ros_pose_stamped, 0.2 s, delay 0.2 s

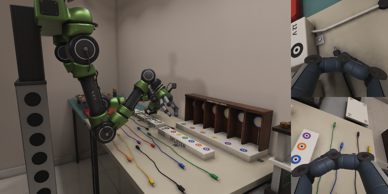R 446 -390 174, -10 -81 -57, -90 -17 40, 0, tips 0 -11 146, 12 -22 97, -12 25 147. L 649 185 8, -2 73 -68, 88 -31 -36, 0, tips 0 9 144, 12 21 98, -12 -11 143. Base. Camera -94 -1077 419, 48 86 -19, 87 -49 0
right_pose: {position: {x: 0.4458, y: -0.3896, z: 0.1744}, orientation: {x: 0.736, y: -0.494, z: 0.211, w: 0.411}}
right_gripper: {position: 0.0000}
right_thumb: {thumb_x: 0.0000, thumb_y: -0.0109, thumb_z: 0.1457}
right_index: {index_x: 0.0115, index_y: -0.0218, index_z: 0.0974}
right_middle: {middle_x: -0.0115, middle_y: 0.0245, middle_z: 0.1466}
left_pose: {position: {x: 0.6487, y: 0.1853, z: 0.0079}, orientation: {x: -0.786, y: -0.472, z: -0.195, w: 0.347}}
left_gripper: {position: 0.0000}
left_thumb: {thumb_x: 0.0000, thumb_y: 0.0087, thumb_z: 0.1445}
left_index: {index_x: 0.0115, index_y: 0.0214, index_z: 0.0975}
left_middle: {middle_x: -0.0115, middle_y: -0.0108, middle_z: 0.1428}
base: {forward: 0.0000, left: 0.0000, turn_left: 0.000}

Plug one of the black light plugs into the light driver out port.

right_pose: {position: {x: 0.4457, y: -0.3895, z: 0.1745}, orientation: {x: 0.736, y: -0.494, z: 0.211, w: 0.411}}
right_thumb: {thumb_x: 0.0000, thumb_y: -0.0114, thumb_z: 0.1455}
right_index: {index_x: 0.0115, index_y: -0.0220, index_z: 0.0973}
right_middle: {middle_x: -0.0115, middle_y: 0.0253, middle_z: 0.1472}
left_pose: {position: {x: 0.6476, y: 0.1682, z: 0.1094}, orientation: {x: -0.790, y: -0.482, z: -0.191, w: 0.328}}
left_thumb: {thumb_x: 0.0000, thumb_y: -0.0077, thumb_z: 0.1362}
left_index: {index_x: 0.0115, index_y: 0.0217, index_z: 0.0978}
left_middle: {middle_x: -0.0115, middle_y: 0.0113, middle_z: 0.1300}
base: {forward: -0.0001, left: -0.0002, turn_left: 0.000}
